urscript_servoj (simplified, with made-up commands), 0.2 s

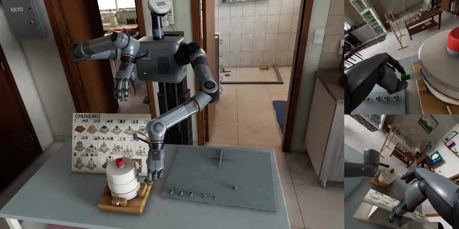R joints 93 48 -59 103 -111 94 -108, 505 24 1231, 0 0 -100, 100 0 0, 96, tips 17 -13 122, 29 106 123, 6 107 125, -18 107 121. L joints 53 40 -59 73 37 -61 79, 738 198 947, 3 -18 -98, -89 -44 6, 7, tips 17 -31 123, 25 -64 124, 6 -45 63, -14 -43 56. Torso joints 745. Camera 1485 629 1717, -81 -33 -48, -34 94 -8
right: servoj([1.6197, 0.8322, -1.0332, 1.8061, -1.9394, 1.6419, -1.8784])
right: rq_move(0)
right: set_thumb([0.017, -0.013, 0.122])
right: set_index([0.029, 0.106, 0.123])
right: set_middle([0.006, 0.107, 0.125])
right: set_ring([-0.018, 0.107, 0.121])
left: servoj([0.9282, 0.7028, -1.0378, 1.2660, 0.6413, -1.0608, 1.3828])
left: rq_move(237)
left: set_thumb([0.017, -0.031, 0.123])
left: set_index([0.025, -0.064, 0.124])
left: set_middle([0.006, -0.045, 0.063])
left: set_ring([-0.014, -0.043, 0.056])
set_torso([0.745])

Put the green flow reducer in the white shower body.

left: servoj([0.9292, 0.6995, -1.0385, 1.2638, 0.6404, -1.0608, 1.3836])
left: rq_move(255)
left: set_thumb([0.021, -0.041, 0.120])
left: set_index([0.024, -0.054, 0.121])
left: set_ring([-0.013, -0.043, 0.056])
